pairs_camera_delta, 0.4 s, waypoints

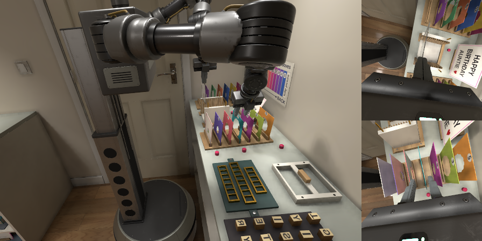R 259 -33 776, 3 55 83, 99 -11 3, 32. L 123 -211 946, 7 68 73, 100 -10 0, 0. Base. Camera 515, -8 -88 -47

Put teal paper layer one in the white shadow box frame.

R: position x=+1 y=+21 z=+11 | L: position x=+3 y=+15 z=+15 rotation rx=-0.4 ry=-0.1 rz=+0.3
